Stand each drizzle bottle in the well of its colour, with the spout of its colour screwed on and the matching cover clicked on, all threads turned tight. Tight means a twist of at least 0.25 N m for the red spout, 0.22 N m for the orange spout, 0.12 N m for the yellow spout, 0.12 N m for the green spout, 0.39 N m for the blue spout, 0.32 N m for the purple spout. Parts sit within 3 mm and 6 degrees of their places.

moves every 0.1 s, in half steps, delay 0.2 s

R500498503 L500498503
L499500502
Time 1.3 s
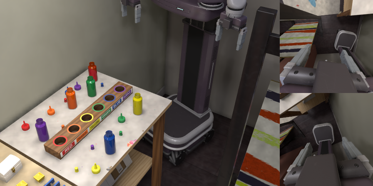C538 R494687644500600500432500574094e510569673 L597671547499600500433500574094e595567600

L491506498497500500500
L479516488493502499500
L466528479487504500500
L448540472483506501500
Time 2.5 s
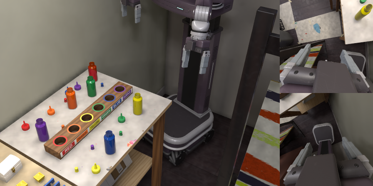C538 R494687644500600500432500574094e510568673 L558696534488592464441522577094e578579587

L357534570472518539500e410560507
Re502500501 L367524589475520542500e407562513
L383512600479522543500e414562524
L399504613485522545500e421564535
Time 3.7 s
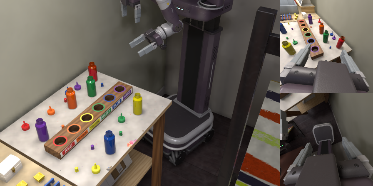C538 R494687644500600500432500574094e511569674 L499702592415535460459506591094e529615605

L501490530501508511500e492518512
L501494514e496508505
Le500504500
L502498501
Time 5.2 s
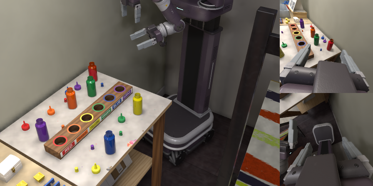C538 R494687644500600500432500574094e511569674 L499698601409526467466500594094e525621611

B507501535
B509502545
B511502554
B512502562
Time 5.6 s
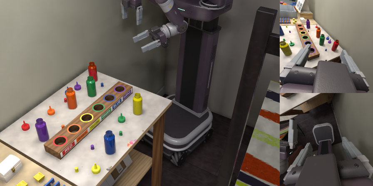C538 R496687636500600500426500568094e510569668 L504698594413526459458501591094e528621606

B514502569
B514503573
B515503575
B515503575
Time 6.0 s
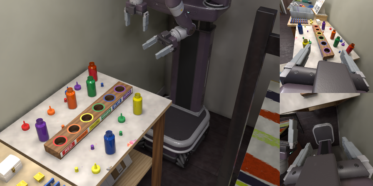C538 R503687617500600500414500552094e511569652 L520698577422526443441501580094e540621595

B514503574
B513503571
B513503567
B512502559
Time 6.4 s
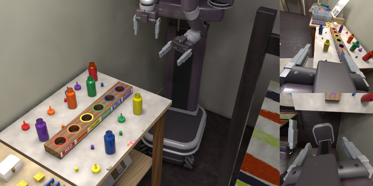C538 R516687597500600500405500531094e515569633 L542699562438526426424500565094e557621584

B510502551
B508501542
B506501531
B504501520
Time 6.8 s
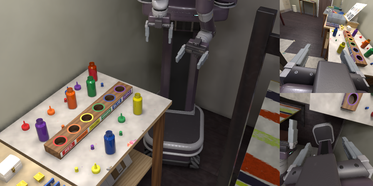C538 R529687584500600500401500514094e522569619 L560699554451526417414500550094e573621579

B502500509
B501498507
B501495515
B503492526
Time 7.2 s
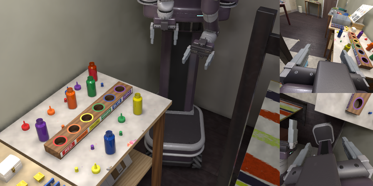C538 R534687581500600500400500508094e526569614 L566698553456526414411500546094e579621578

B504489538
L500500500 B505485549
B506483558
B507481564
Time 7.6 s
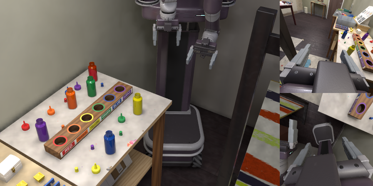C538 R537687577500600500400500499094e526569611 L572698552464526410407500537094e582621578

B508479569
B509478574
B509478576
B509478576
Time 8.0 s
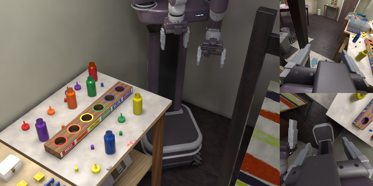C538 R548687569500600500403500476094e529569598 L587698553486526404401500514094e592621581

B508478575
B508479571
B507481565
B506483557
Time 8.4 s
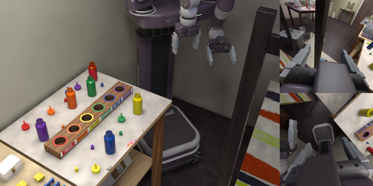C538 R559687564500600500411500454094e535569588 L602699558508526404400500491094e600621585

B505485549
B504488539
B503492529
B502495517
